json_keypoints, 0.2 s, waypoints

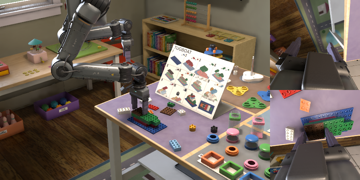R 215 -229 64, 0 0 -100, 53 -85 0, 67. L 233 315 139, 0 0 -100, 0 -100 0, 94. Base. Camera -49 -1819 952, 14 89 -44, 99 -17 -3
{"right": {"points": [214.9, -228.4, 183.7, 191.8, -191.7, 63.6, 237.6, -265.5, 63.7]}, "left": {"points": [233.2, 315.2, 259.0, 233.2, 258.3, 139.0, 233.2, 372.3, 139.0]}, "base": [0.0, 0.0, 0.000]}

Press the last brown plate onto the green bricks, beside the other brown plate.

{"right": {"points": [225.7, -224.8, 196.7, 201.9, -188.6, 76.6, 249.0, -261.6, 76.7]}, "left": {"points": [233.1, 315.1, 258.4, 233.1, 258.1, 138.4, 233.1, 372.1, 138.4]}}
